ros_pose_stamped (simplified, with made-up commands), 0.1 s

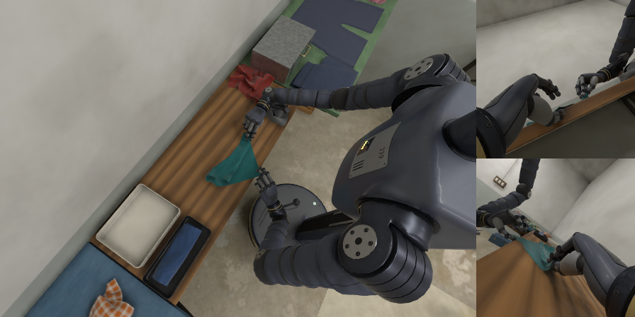R 448 -93 35, -2 74 -67, -3 67 74, 0, tips 13 42 125, 25 46 124, 6 51 127, -10 43 56, -22 42 51. L 327 23 16, 86 -47 -18, -16 8 -98, 30, tips 16 -25 124, 24 -70 125, 6 -70 125, -10 -40 66, -21 -39 60. Base. Camera 308 346 876, 14 -35 -92, -85 -51 7
right_pose: {position: {x: 0.4479, y: -0.0933, z: 0.0346}, orientation: {x: 0.017, y: -0.914, z: -0.405, w: 0.005}}
right_gripper: {position: 0.0000}
right_thumb: {thumb_x: 0.0134, thumb_y: 0.0418, thumb_z: 0.1248}
right_index: {index_x: 0.0250, index_y: 0.0461, index_z: 0.1243}
right_middle: {middle_x: 0.0056, middle_y: 0.0507, middle_z: 0.1267}
right_ring: {ring_x: -0.0098, ring_y: 0.0430, ring_z: 0.0559}
right_little: {little_x: -0.0216, little_y: 0.0415, little_z: 0.0506}
left_pose: {position: {x: 0.3272, y: 0.0229, z: 0.0156}, orientation: {x: -0.393, y: 0.659, z: -0.552, w: 0.327}}
left_gripper: {position: 0.0300}
left_thumb: {thumb_x: 0.0157, thumb_y: -0.0249, thumb_z: 0.1240}
left_index: {index_x: 0.0237, index_y: -0.0697, index_z: 0.1254}
left_middle: {middle_x: 0.0064, middle_y: -0.0701, middle_z: 0.1253}
left_ring: {ring_x: -0.0098, ring_y: -0.0402, ring_z: 0.0661}
left_little: {little_x: -0.0213, little_y: -0.0390, little_z: 0.0597}
base: {forward: 0.0000, left: 0.0000, turn_left: 0.000}

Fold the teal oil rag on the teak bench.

right_pose: {position: {x: 0.4482, y: -0.0933, z: 0.0345}, orientation: {x: 0.017, y: -0.914, z: -0.405, w: 0.005}}
right_thumb: {thumb_x: 0.0171, thumb_y: 0.0655, thumb_z: 0.1149}
right_index: {index_x: 0.0204, index_y: 0.0375, index_z: 0.1201}
right_middle: {middle_x: 0.0049, middle_y: 0.0371, middle_z: 0.1191}
right_ring: {ring_x: -0.0102, ring_y: 0.0426, ring_z: 0.0559}
right_little: {little_x: -0.0211, little_y: 0.0413, little_z: 0.0509}
left_pose: {position: {x: 0.3281, y: 0.0230, z: 0.0154}, orientation: {x: -0.393, y: 0.658, z: -0.552, w: 0.327}}
left_gripper: {position: 0.0121}
left_thumb: {thumb_x: 0.0168, thumb_y: -0.0409, thumb_z: 0.1200}
left_index: {index_x: 0.0227, index_y: -0.0627, index_z: 0.1234}
left_middle: {middle_x: 0.0064, middle_y: -0.0631, middle_z: 0.1223}
left_ring: {ring_x: -0.0098, ring_y: -0.0402, ring_z: 0.0632}
left_little: {little_x: -0.0203, little_y: -0.0390, little_z: 0.0567}
